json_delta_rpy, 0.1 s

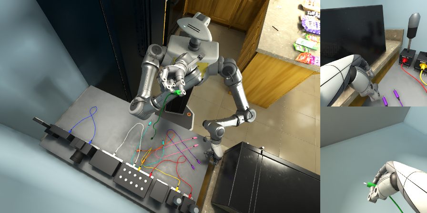R 574 -70 824, 96 29 6, 22 -82 53, 0, tips 18 42 122, 19 64 122, 7 48 68, -11 47 60. L 600 239 164, 26 -26 -93, -71 -71 0, 10, tips 17 -32 122, 18 -70 123, 7 -47 80, -11 -43 71. Base. Camera 843 -85 1229, -47 -5 -88, -18 98 4

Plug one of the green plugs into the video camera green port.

{"right": {"position": {"x": -3.0, "y": -0.3, "z": -31.6}, "rotation": {"roll": 1.6, "pitch": 2.6, "yaw": -1.5}}, "left": {"position": {"x": -0.1, "y": 0.4, "z": -0.1}, "grip": 0.09}}
